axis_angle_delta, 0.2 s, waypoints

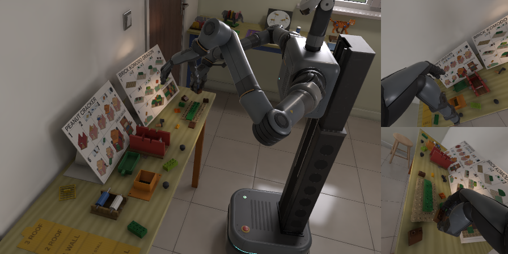R 506 -300 86, 4 1 -100, 66 75 3, 24, tips 16 27 123, 26 69 125, 6 67 124, -13 42 57. L 543 246 423, 0 0 -100, -100 0 0, 96, tips 17 13 122, 29 -106 123, 6 -107 125, -18 -107 121. Camera 424 1286 977, 5 -81 -59, -99 -12 7

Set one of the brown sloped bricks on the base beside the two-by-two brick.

right position: 1.2 1.8 -0.2; rotation: -0.02 -0.04 1.00 9.2; gripper: 1.0; thumb: 0.4 2.6 -0.9; index: -0.1 -1.6 -0.4; middle: 0.0 -1.3 -0.5; ring: 0.0 -0.1 0.0
left position: 0.0 0.0 0.0; rotation: -0.67 0.57 -0.49 0.1
